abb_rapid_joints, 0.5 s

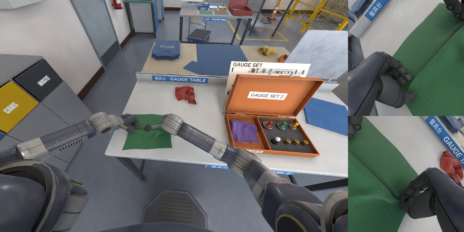R joints 4 41 -68 89 10 -79 51, 468 81 16, 0 0 -100, 96 29 0, 0, tips 15 37 125, 19 52 126, 4 52 126, -12 47 122, -27 49 109. L joints 78 73 -113 108 44 -42 36, 451 268 15, 0 1 -100, -97 23 0, 20, tips 14 -27 125, 21 -62 126, 4 -61 125, -12 -62 122, -27 -64 109. Torso joints 552. Base. Head 5 52. Camera 105 7 607, 61 5 -79, 9 -100 0
T_ROB_R: MoveAbsJ [3.7,40.8,-68.4,88.6,9.5,-79.2,51.3], vmax, fine, tool0;
T_ROB_R: g_MoveTo 0.0;
T_ROB_R: Set_thumb [14.6,37.4,124.8];
T_ROB_R: Set_index [19.5,52.1,125.6];
T_ROB_R: Set_middle [4.0,52.3,126.1];
T_ROB_R: Set_ring [-12.4,47.1,121.5];
T_ROB_R: Set_little [-27.3,49.3,109.4];
T_ROB_L: MoveAbsJ [78.0,73.5,-113.1,108.5,44.5,-42.0,35.6], vmax, fine, tool0;
T_ROB_L: g_MoveTo 19.6;
T_ROB_L: Set_thumb [14.3,-27.0,124.9];
T_ROB_L: Set_index [21.0,-62.3,125.6];
T_ROB_L: Set_middle [3.8,-61.0,125.4];
T_ROB_L: Set_ring [-12.1,-62.0,121.6];
T_ROB_L: Set_little [-27.4,-63.7,108.9];
Set_torso [552.3];
Set_base [0.0,0.0,0.0];
Set_head [5.0,52.0];

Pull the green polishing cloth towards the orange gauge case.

T_ROB_R: MoveAbsJ [3.6,40.7,-68.4,88.2,9.6,-79.0,51.3], vmax, fine, tool0;
T_ROB_R: Set_thumb [18.8,67.9,111.0];
T_ROB_R: Set_index [19.4,36.6,118.8];
T_ROB_R: Set_middle [4.8,42.6,121.1];
T_ROB_R: Set_ring [-12.4,47.1,121.6];
T_ROB_R: Set_little [-27.1,49.6,109.4];
T_ROB_L: MoveAbsJ [78.1,72.9,-113.6,108.0,43.9,-41.6,35.5], vmax, fine, tool0;
T_ROB_L: g_MoveTo 0.0;
T_ROB_L: Set_thumb [15.4,-39.2,124.7];
T_ROB_L: Set_index [21.1,-50.8,125.4];
T_ROB_L: Set_middle [3.8,-51.0,125.0];
T_ROB_L: Set_ring [-12.1,-52.6,121.7];
T_ROB_L: Set_little [-27.6,-56.1,108.9];
Set_base [0.0,0.1,0.0];
